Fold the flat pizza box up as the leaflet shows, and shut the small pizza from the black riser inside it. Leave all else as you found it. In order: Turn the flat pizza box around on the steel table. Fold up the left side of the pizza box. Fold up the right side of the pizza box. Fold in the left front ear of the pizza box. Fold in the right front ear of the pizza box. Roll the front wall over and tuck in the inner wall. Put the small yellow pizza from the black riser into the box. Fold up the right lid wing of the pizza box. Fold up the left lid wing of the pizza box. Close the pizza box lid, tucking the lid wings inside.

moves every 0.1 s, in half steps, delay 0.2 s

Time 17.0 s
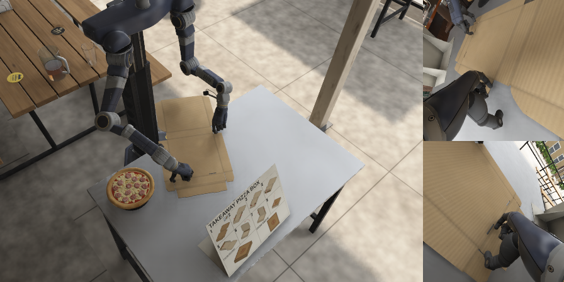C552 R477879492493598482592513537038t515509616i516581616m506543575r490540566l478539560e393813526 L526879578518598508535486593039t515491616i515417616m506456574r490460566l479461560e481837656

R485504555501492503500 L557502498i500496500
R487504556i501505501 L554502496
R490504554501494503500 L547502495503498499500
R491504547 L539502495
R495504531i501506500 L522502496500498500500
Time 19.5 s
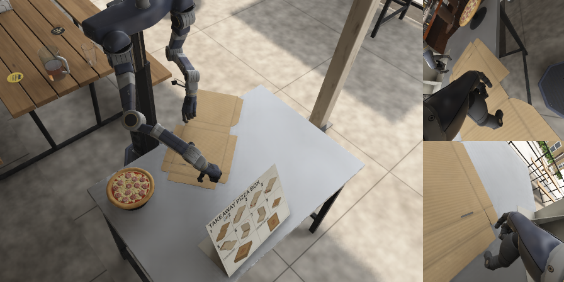C552 R513873485490598483595515526040t515509616i515585617m506543575r490540566l478539560e425803519 L481873590518598509530486594040t515491616i515416616m506456574r490460566l479461560e457834679

R492524507 L503522495
R487508511 L509506491
R486502511 L516498499
R485500503500498500500i500499500 L523500512
R479500501 L533500524
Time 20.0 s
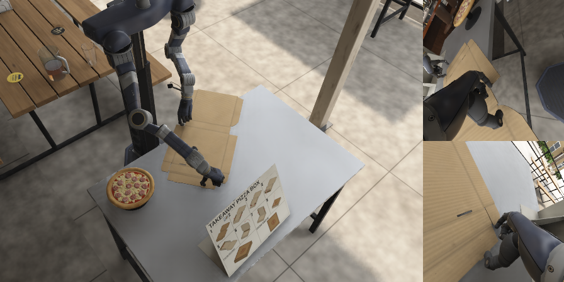C552 R514879485490598483596514526040t515509616i515585617m506543575r490540566l478539560e432803522 L478879590518598509530486594040t515491616i515416616m506456574r490460566l479461560e455832682

R475500501500496500500i500499499 L545500530
R470500502500496500500 L558502537502498501500
R464500504500494500500 L567502539
R461500507500494500500i501499500 L572502539501498498500
R460500511500494500500e460508495 L574502536501496498500
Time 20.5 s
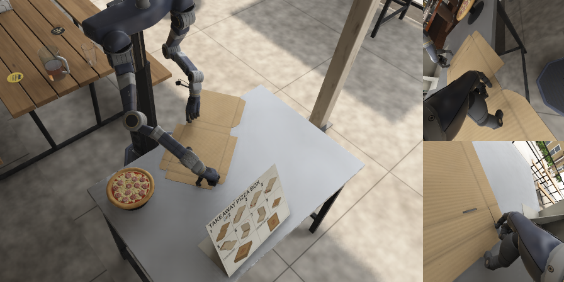C552 R508879485491598482595514529040t515509616i514585616m506543575r490540566l478539560e425806521 L490879597517598509529487595040t515491616i515416616m506456574r490460566l479461560e453832682

R460498516499494502500 L576502532
R461498518 L576502531
R461500523502496501500 L576502528502498501500
R462500525502494501500 L577504524
R462498530500494500500i500500501 L578504520501498498500
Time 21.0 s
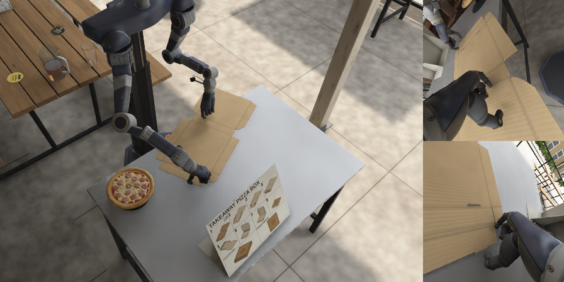C552 R497879489492598482593514533040t515509616i515584616m506543575r490540566l478539560e413809521 L510879605517598509527487595040t515491616i515415616m506456574r490460566l479461560e454834676

R463498533500494500500 L576504519501496498500
R465500536500494500500 L575504516
R469500538e464512513 L571504512503498499500
R480500526501498503500 L546504508i500501501
hold
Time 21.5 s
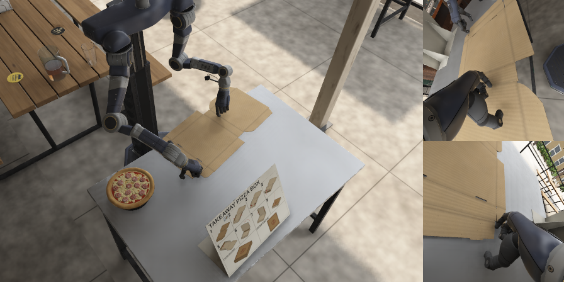C552 R488879497494598482591513538040t515509616i515584617m506543575r490540566l478539560e401814525 L530879609516598509525487596040t515491616i515415616m506456574r490460566l479461560e465837665

hold
L501504503
L501502503
L501488503i500500501
L495472504
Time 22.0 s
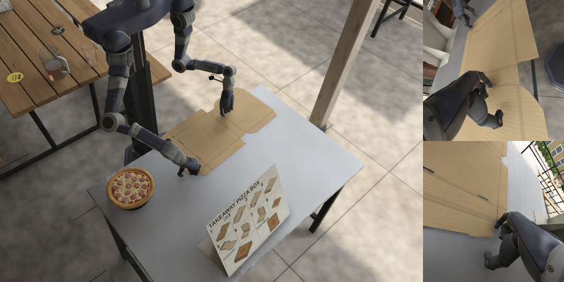C552 R486879499493598482591514539040t515509616i515584617m506543575r490540566l478539560e398815526 L534879609516598509525487596040t515491616i515416616m506456574r490460566l479461560e469837662

L467474512
Ri500500499 L436488523i500500499
L424496528
L424496528
Ri500501500 L424496528
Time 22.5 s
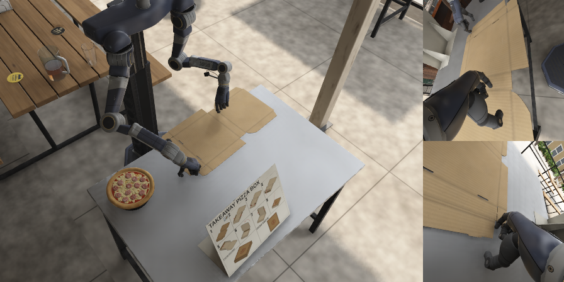C552 R486879499493598482591514539039t515509616i515584616m506543575r490540566l478539560e398815526 L525875613517598510525486596040t515491616i515416617m506456574r490460566l479461560e463837666

L430500527
L456514515
L484528505
Ri499500501 L498530499e496500495
L501520498
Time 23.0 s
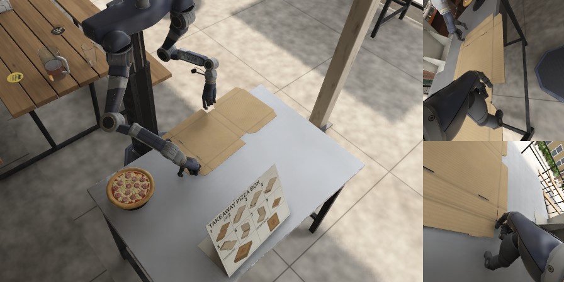C552 R486879499493598482591514539040t515509616i515584616m506543575r490540566l478539560e398815526 L509876619517598510525486596040t515491616i515416616m506456574r490460566l479461560e447831678

Ri500500501 L502510501
hold
hold
hold
R499492497501500498500t500498504i500504505 L502494505497500501500t500502504i500497505
